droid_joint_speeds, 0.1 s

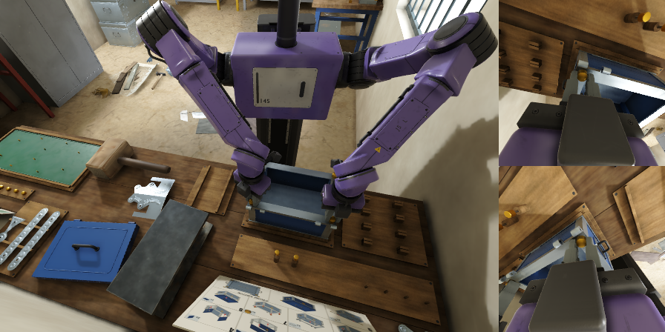R joints 140 10 36 108 -25 -57 102, 448 -77 137, 0 0 -100, -56 -83 0, 18. L joints 135 24 34 105 -33 -64 61, 489 156 137, 0 0 -100, -7 -100 0, 18. Torso joints 719. Base. Camera 815 -25 765, -62 -10 -78, -10 99 -4

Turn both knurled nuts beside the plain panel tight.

[-0.21, 0.35, 0.25, 0.05, -0.44, -0.27, -1.26, 0.65, 0.23, -0.40, -0.33, -0.01, 0.43, 0.32, 1.28, 0.65, -0.001, 0.000, 0.000, 0.00]
